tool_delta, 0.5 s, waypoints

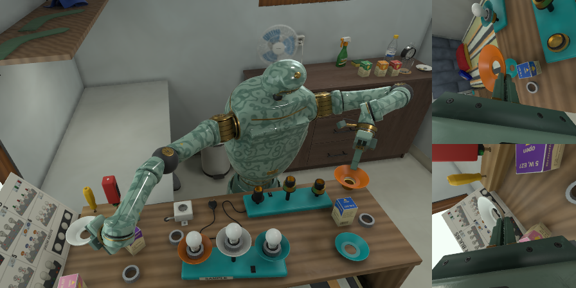R -401 779 548, -62 68 39, 58 73 -36, 4. L 463 709 769, -36 68 -64, 33 73 60, 4. Base. Camera 949, -2 61 79, 100 3 0

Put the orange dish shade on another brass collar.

R500500500500500500501 L467586512500529527501
